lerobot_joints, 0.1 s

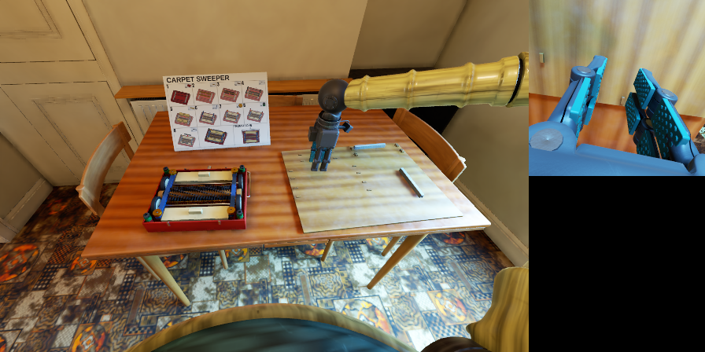R joints 127 53 49 115 -74 -71 -29, 667 -277 883, 1 2 -100, -99 16 -1, 34. Torso joints 523. Base. Head -8 44. Camera 131 -13 1375, 71 -10 -70, -15 -99 0
{"j1.pos": 126.8, "j2.pos": 53.1, "j3.pos": 48.8, "j4.pos": 115.2, "j5.pos": -74.5, "j6.pos": -71.2, "j7.pos": -29.0, "grip.pos": 30, "t1.pos": 523.3, "forward.pos": 0.0, "left.pos": 0.0, "turn_left.pos": 0.0, "pan.pos": -8.5, "tilt.pos": 44.5}

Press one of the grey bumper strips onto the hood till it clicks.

{"j1.pos": 126.5, "j2.pos": 55.0, "j3.pos": 47.9, "j4.pos": 110.5, "j5.pos": -74.5, "j6.pos": -72.7, "j7.pos": -36.8, "grip.pos": 30, "t1.pos": 522.5, "forward.pos": 0.0, "left.pos": 0.0, "turn_left.pos": 0.0, "pan.pos": -8.5, "tilt.pos": 44.5}
